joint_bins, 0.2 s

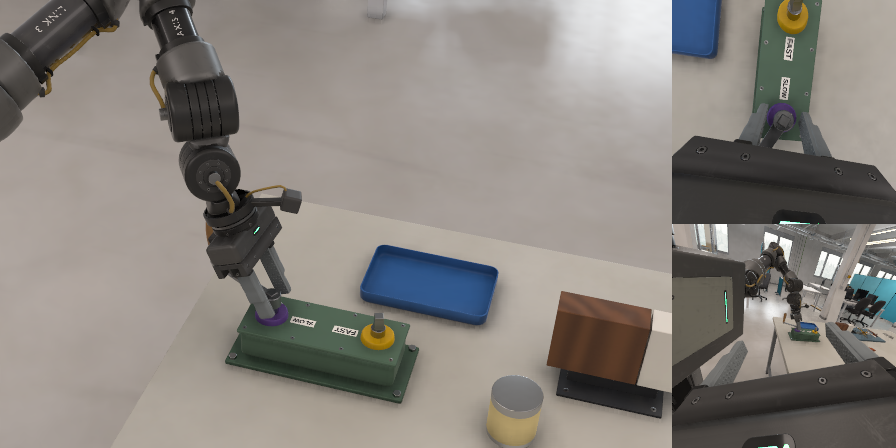R joints 55 36 -18 134 -55 31 -109, 346 -74 361, -27 96 -7, 86 27 43, 110. L joints 17 116 -43 133 -41 -18 -39, 335 570 91, 39 17 -91, 38 -92 0, 44. Torso joints 653. Base. Camera 1176 -216 1086, -54 59 -60, 72 70 3

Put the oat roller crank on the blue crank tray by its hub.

128 128 128 128 128 128 128 255 130 129 124 128 131 130 126 9 128 128 128 128
